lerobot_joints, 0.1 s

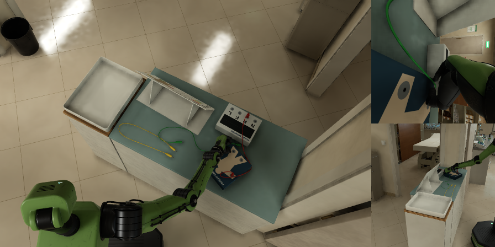R joints 18 36 43 -16 -19, 521 -625 877, 7 -73 -68, 99 10 0, 9, tips 17 29 106, 18 64 108, 6 43 74, -10 40 66. Torso joints 851. Base. Camera -51 -326 2526, 39 -3 -92, 0 -100 3
{"j1.pos": 18.1, "j2.pos": 36.0, "j3.pos": 43.0, "j4.pos": -15.7, "j5.pos": -19.4, "grip.pos": 10, "thumb_x.pos": 17.2, "thumb_y.pos": 29.2, "thumb_z.pos": 106.2, "index_x.pos": 17.9, "index_y.pos": 63.8, "index_z.pos": 107.6, "middle_x.pos": 6.0, "middle_y.pos": 43.1, "middle_z.pos": 73.9, "ring_x.pos": -9.9, "ring_y.pos": 40.2, "ring_z.pos": 65.8, "t1.pos": 850.5, "forward.pos": 0.0, "left.pos": 0.0, "turn_left.pos": 0.0}

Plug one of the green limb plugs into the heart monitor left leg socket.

{"j1.pos": 18.3, "j2.pos": 36.0, "j3.pos": 42.5, "j4.pos": -15.5, "j5.pos": -19.5, "grip.pos": 2, "thumb_x.pos": 17.3, "thumb_y.pos": 33.1, "thumb_z.pos": 106.2, "index_x.pos": 17.9, "index_y.pos": 58.8, "index_z.pos": 107.6, "middle_x.pos": 5.8, "middle_y.pos": 43.4, "middle_z.pos": 73.6, "ring_x.pos": -9.9, "ring_y.pos": 40.2, "ring_z.pos": 65.9, "t1.pos": 850.4, "forward.pos": 0.0, "left.pos": 0.0, "turn_left.pos": 0.0}
